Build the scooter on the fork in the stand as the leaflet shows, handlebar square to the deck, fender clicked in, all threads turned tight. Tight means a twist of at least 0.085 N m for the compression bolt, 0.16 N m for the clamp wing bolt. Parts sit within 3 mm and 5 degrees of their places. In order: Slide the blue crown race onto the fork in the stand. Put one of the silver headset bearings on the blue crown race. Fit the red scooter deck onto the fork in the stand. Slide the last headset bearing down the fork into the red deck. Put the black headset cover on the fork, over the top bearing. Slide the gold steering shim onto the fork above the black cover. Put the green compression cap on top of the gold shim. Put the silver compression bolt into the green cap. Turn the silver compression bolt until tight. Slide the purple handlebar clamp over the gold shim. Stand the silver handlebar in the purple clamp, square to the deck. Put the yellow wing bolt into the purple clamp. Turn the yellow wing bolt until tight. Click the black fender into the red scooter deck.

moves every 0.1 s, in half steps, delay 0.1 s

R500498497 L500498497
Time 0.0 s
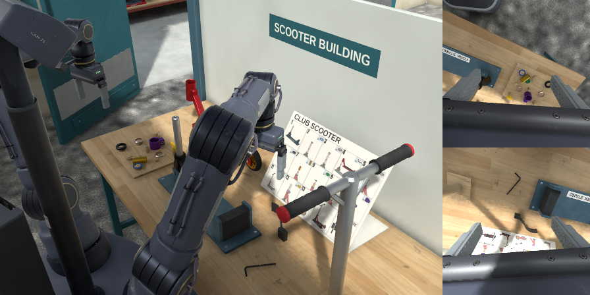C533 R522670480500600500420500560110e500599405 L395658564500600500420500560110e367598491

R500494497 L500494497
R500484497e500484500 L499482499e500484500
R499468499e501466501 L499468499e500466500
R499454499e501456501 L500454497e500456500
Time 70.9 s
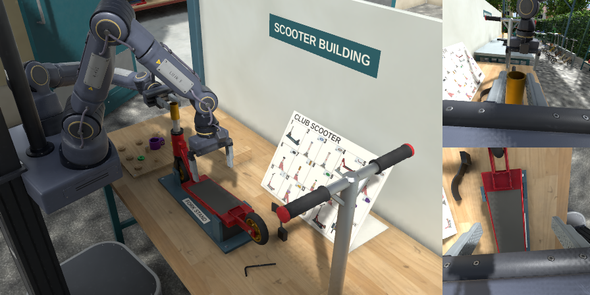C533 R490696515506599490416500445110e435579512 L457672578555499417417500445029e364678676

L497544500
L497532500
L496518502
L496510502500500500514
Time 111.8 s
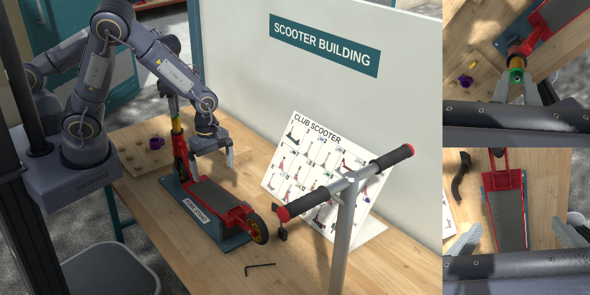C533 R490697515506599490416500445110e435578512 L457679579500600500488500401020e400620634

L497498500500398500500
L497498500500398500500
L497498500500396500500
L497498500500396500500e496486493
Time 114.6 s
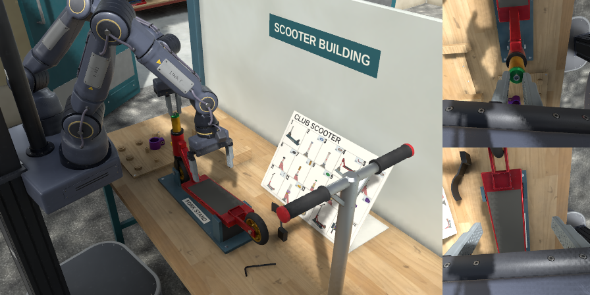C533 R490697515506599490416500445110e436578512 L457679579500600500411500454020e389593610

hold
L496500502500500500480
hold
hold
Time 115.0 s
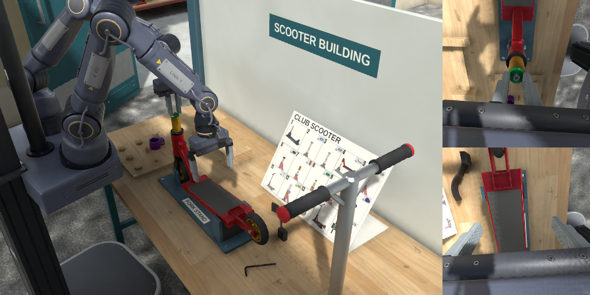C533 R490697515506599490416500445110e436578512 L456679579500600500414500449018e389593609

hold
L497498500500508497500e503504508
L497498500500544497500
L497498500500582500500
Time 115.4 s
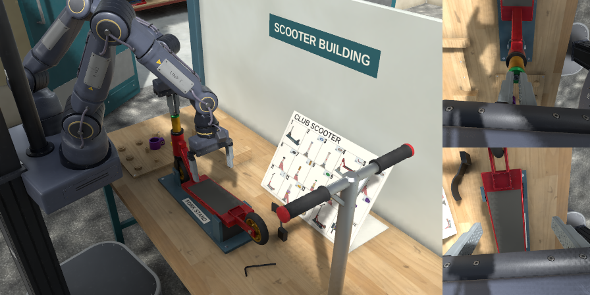C533 R490697515506599490416500445110e436578512 L456679579501600500411501455008e389593610

L497498500500600500500
L497498500500604500500
L497498500500602500500e511518527
L497498500501604499500
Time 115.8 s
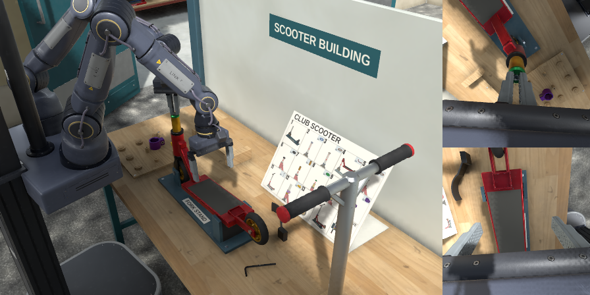C533 R490697515506599490416500445110e435578512 L457679579501600500403501525008e390596615

L496498499501606499500
L494498500500606500500
L494498500500604500500e512522525
L494498500500606500500
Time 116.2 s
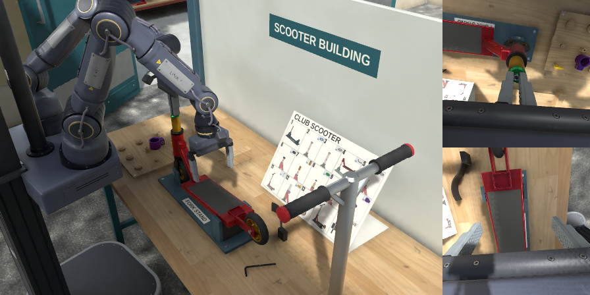C533 R490697515506599490416500445110e435578512 L457679579501600500448501586008e392599620

L494498500500602500500
L494498500500604500500
L494498503501604501500e512524520
L494498503503604500500
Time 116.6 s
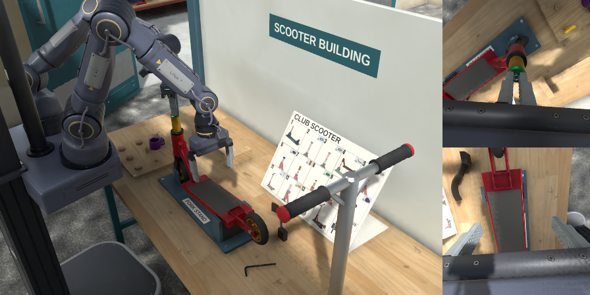C533 R490697515506599490416500445110e435578512 L457679578501600499522501597008e394603624

L494498503501602499500
L494498503501602499500
L494498503503606500500e510526512
L496498504503604500500
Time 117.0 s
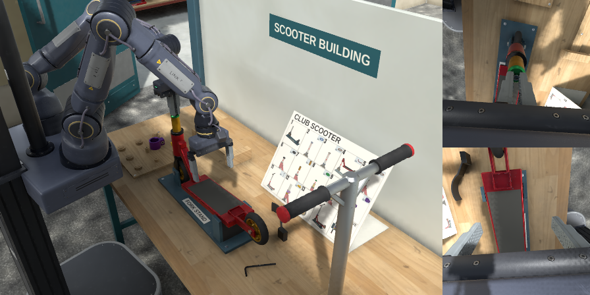C533 R490697515506599490416500445110e436578512 L457679578501600498583500556008e396607628

L496498504503606500500
L496498504503602500500
L496498504501604499500e509522511
L497498506501604499500
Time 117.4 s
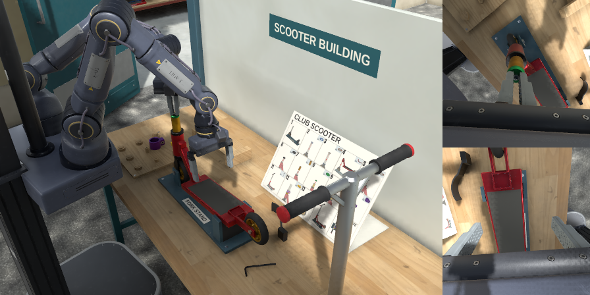C533 R490696515506599490416500445110e435578512 L456679578500600499598499482008e397611630

L497498506501606499500
L497498506501604499500
L499498504501602499500e507522507
L499498504503602497500
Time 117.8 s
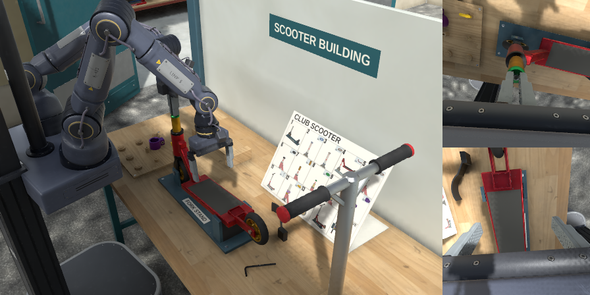C533 R490697515506599490416500445110e435578512 L456679578500600499558499418008e399615633

L499498504503604497500
L499498504501604499500e507518504
L500498503501606499500
L500498503501598499500
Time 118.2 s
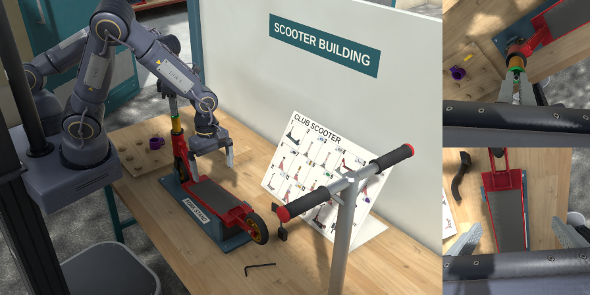C533 R490696515506599490416500445110e435579512 L456679579500600499486499401008e400619634

L499498501501562499500
L499498501501524499500
hold
hold
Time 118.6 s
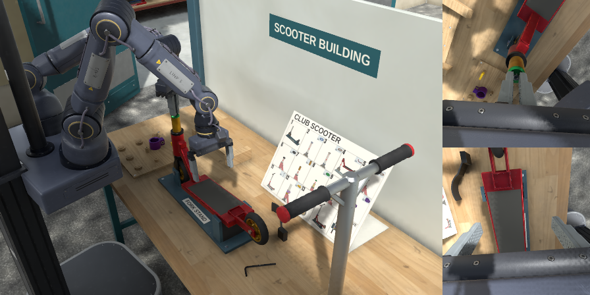C533 R490697515506599490416500445110e435579512 L456679579500600500450500414008e401621634

L499498501501498499512
hold
hold
hold
hold
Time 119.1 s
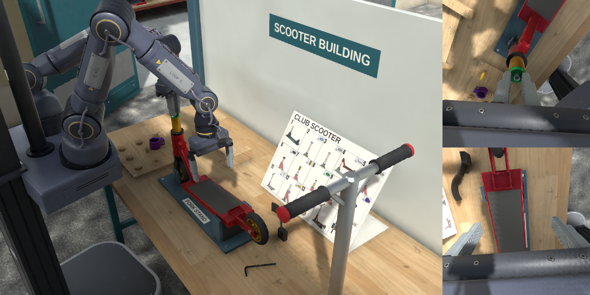C533 R490697515506599490416500445110e435579512 L456679579500600500450500413020e401621634

hold
L497500500500492500500e503510503
L497500500500458500500
L497498500497420500500
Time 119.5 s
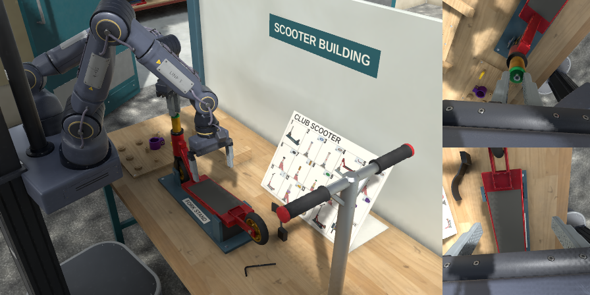C533 R490696515506599490416500445110e435578512 L456679579500600500455500411020e401622634

L497496500499400499500
L497498500500396500500e496484493
L496498499500398500500
L497498500499396501500
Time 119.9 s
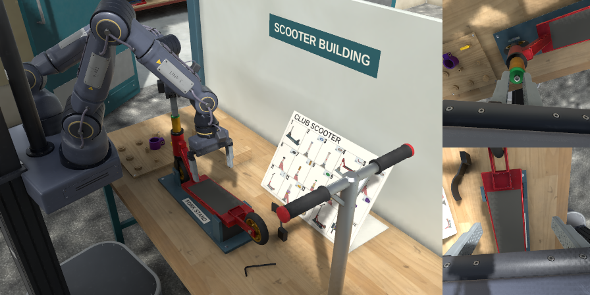C533 R490697515506599490416500445110e436578512 L457679579501600500525499403020e400618634

L497498500499394501500e496486493
L497498500500396500500
L497498500500396500500
L496498499500396500500e496484490
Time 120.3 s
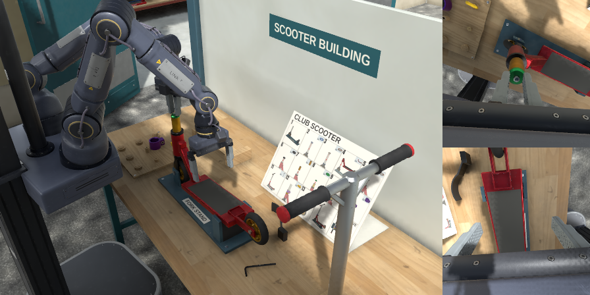C533 R490697515506599490416500445110e436578512 L457679579500600500585500448020e399615632

L497498500500394500500
L497500500499394501500
L497498500497396500500
L497498500500398500500e494484489
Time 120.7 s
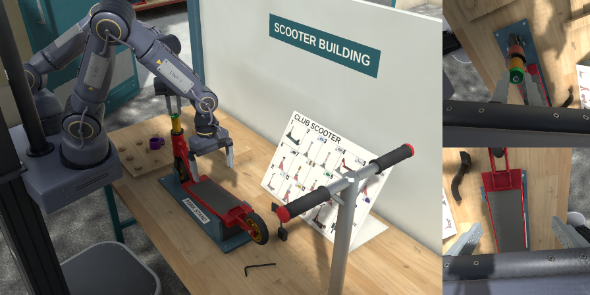C533 R490697515506599490416500445110e436578512 L457679579500600499597500522020e397611630

L497498500500396500500
L497498500500396500500
L497498500499398501500
L496498502499394501500e494484486
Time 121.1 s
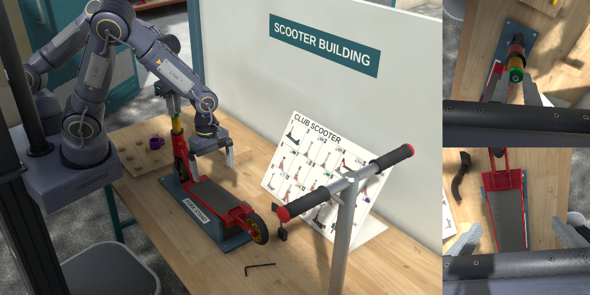C533 R490697515506599490416500445110e436578512 L457679579501600499555500584020e396606627

L497498500500396500500
L497498500500398500500
L497498500500396500500
L497498500499396499500e494486483
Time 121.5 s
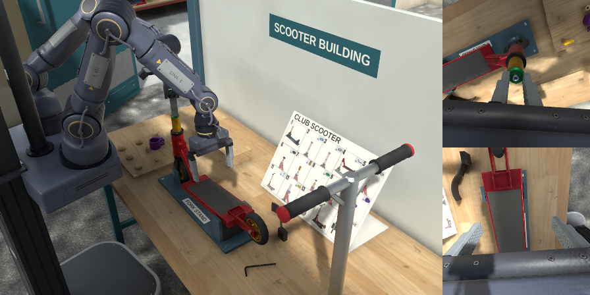C533 R490697515506599490416500445110e436578512 L457679579501600500481500598020e394602623

L497498500499396499500
L496498502499394501500
L497498500499396501500
L497498500500398500500
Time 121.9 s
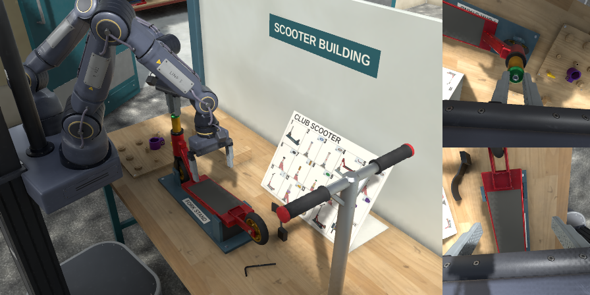C533 R490696515506599490416500445110e435578512 L456679579500600499418501557020e392598619

L497498500500398500500e494488478
L497498500500396500500
L497498500500394500500
L496498499500404500500
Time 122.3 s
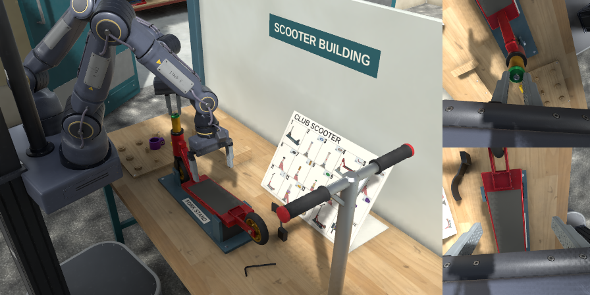C533 R490697515506599490416500445110e435578512 L457679579500600500401500485020e390595614

L497498500499438499500
hold
L496500502500496500500
L497500500500500500480
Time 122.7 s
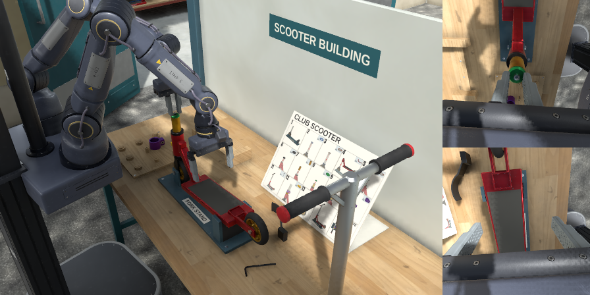C533 R490696515506599490416500445110e435578512 L457679579501600500414501450020e389593610

hold
hold
hold
hold
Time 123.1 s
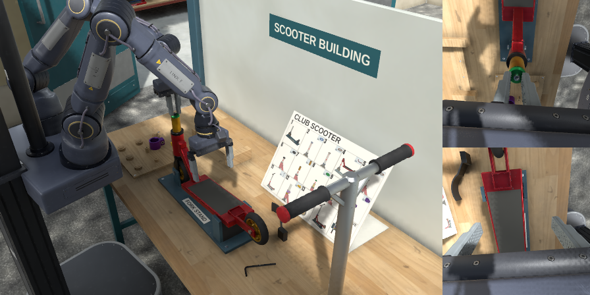C533 R490697515506599490416500445110e435578512 L456679579501600499414500450010e389593610

hold
L499498501500508500500
L497498500500544500500e506510517
L497498500501582499500
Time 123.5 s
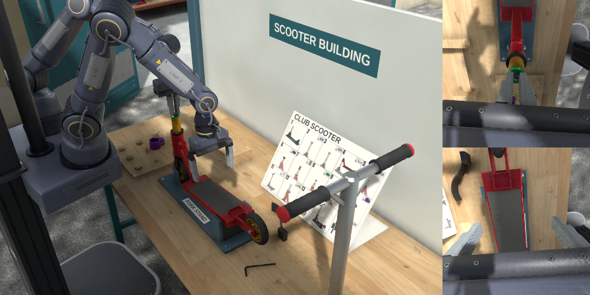C533 R490697515506599490416500445110e436578512 L456679579500600499411500455009e389593610

L497498500501600499500
L497498500501606499500
L497498500500606500500
L497498500500608500500e512520531
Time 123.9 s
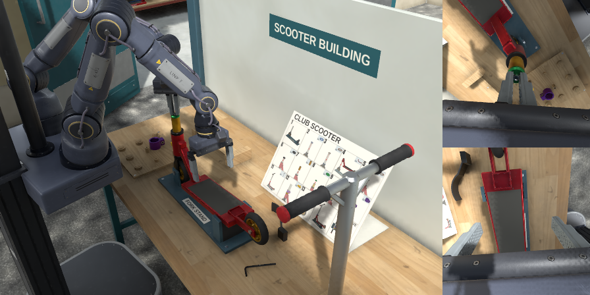C533 R490697515506599490416500445110e435579512 L457679579501600500403501526009e391596615

L496498502500608500500
L496498502500606500500
L496498502500606500500
L496498502501606499500
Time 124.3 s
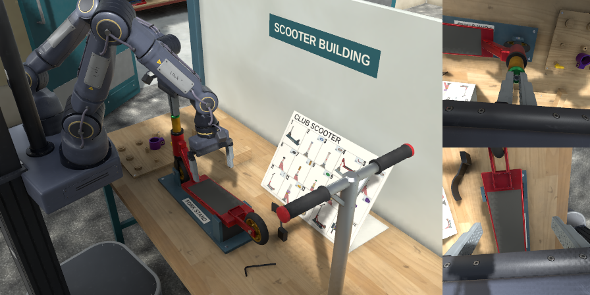C533 R490697515506599490416500445110e436578512 L457679579501600499450501587009e393599621

L496498502501608499500e510524521
L496498502501608499500
L496498502500608500500
L497498503503608500500
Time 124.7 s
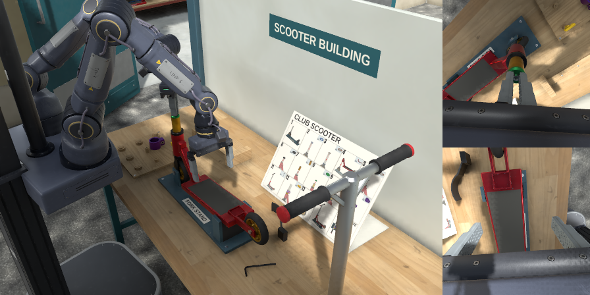C533 R490697515506599490416500445110e435579512 L457679578501600499526501596008e394604625

L497500503503606500500e512526517
L497500503501606499500
L497500503500608500500
L497500503501606499500
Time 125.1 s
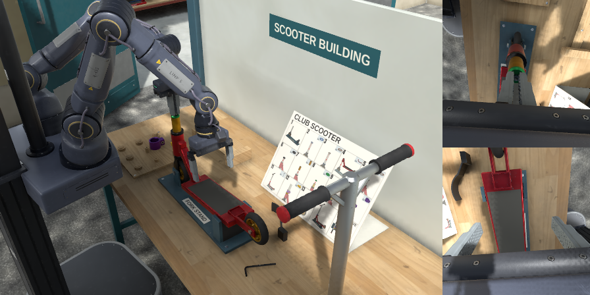C533 R490696515506599490416500445110e435578512 L457679578501600499587500549008e396608629

L497500503501604499500
L497500503501606499500e509524511
L497500503501606499500
L497500503501608499500
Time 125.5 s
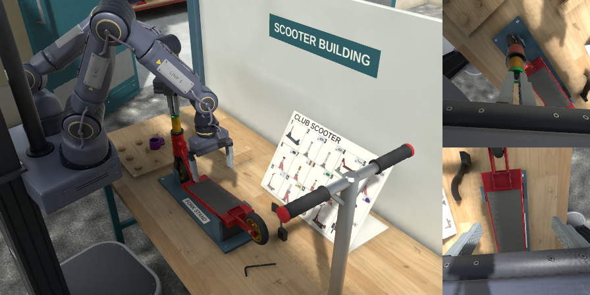C533 R490697515506599490416500445110e435579512 L457679578500600499597499474008e398612631

L497500503501606499500e509522508
L497500503501600499500
L497500503501566499500
L496500502
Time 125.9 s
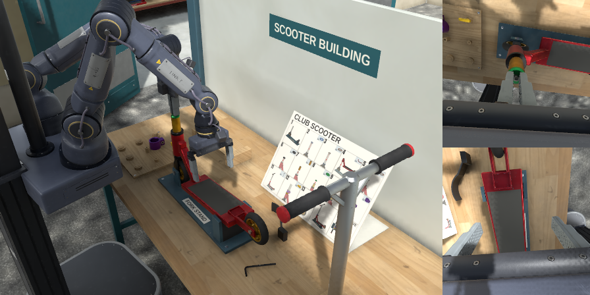C533 R490697515506599490416500445110e435578512 L457679579500600499556499417009e399617633

hold
hold
L496500502500530500500
L496500502500560500500
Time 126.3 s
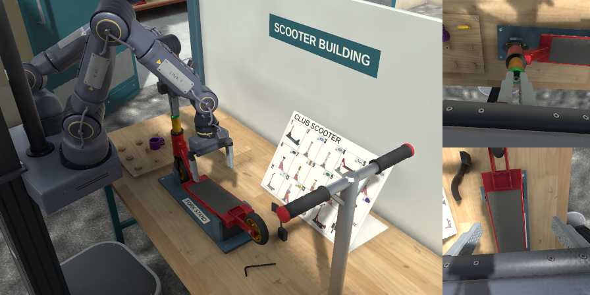C533 R490697515506599490416500445110e435578512 L457679579501600499550499413009e399617633

L494500500500572500500e506516503
L493500502503566500500
L493500502503542500500
L494500503
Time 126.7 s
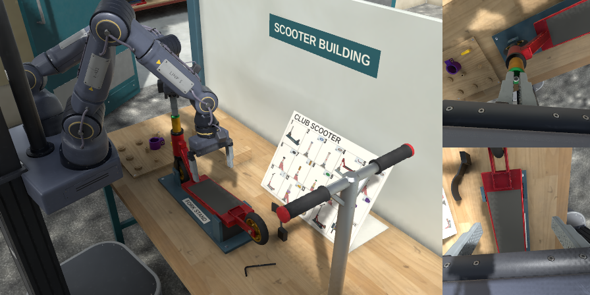C533 R490697515506599490416500445110e435579512 L457679578501600500504500400008e400619634

hold
hold
L494500503500498500516
hold
hold
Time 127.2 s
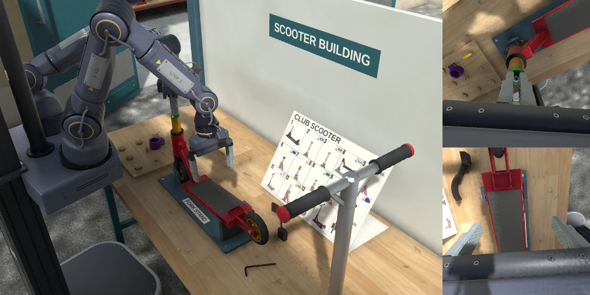C533 R490697515506599490416500445110e435579512 L457679579501600499500499400008e400619634

hold
hold
hold
L497498497500478500500
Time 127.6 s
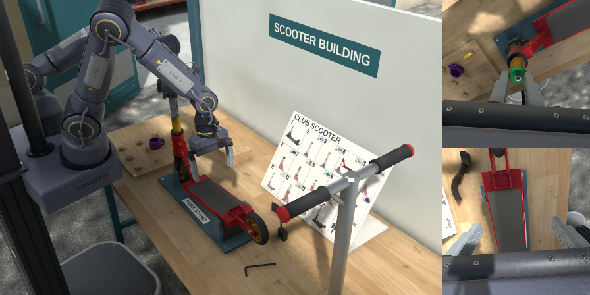C533 R490696515506599490417500445110e435579512 L456679579501600500501500400024e400619634

L497498497499440501500e501496496
L499498499499412501500
L497500500500402500500
L497500500500402500500
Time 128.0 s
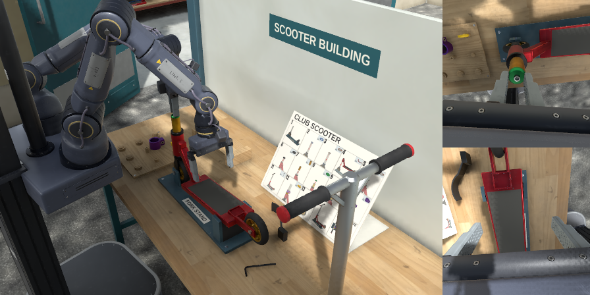C533 R490697515506599490416500445110e436578512 L457679579500600499546499411024e400618634

L496498499500404500500e496488493
L497498500500400500500
L497498500499400501500
L497498500500404500500
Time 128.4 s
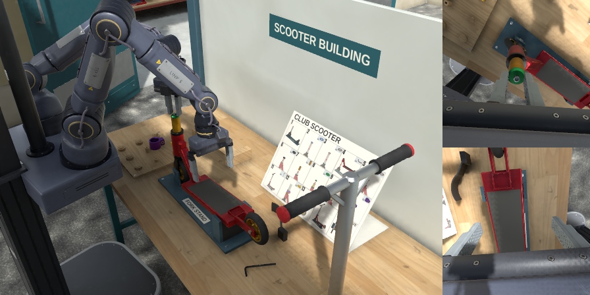C533 R490697515506599490416500445110e435579512 L457679579500600500593500464024e398614632

L497498500500404500500e494486492
L496498499499402499500
L497498500500402500500
L496490502499424501500
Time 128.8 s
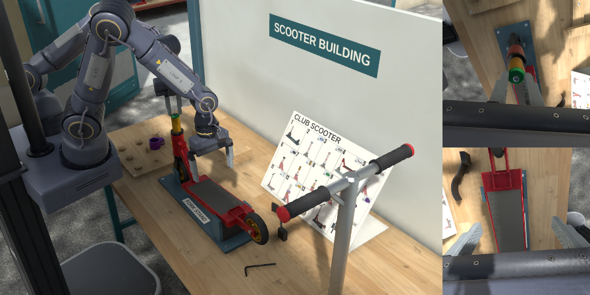C533 R490697515506599490416500445110e435579512 L456679579501600499594499534024e397610630

L496480502499462501500
L488470516
L471468539e474480536
L459482560500496500500e460480556
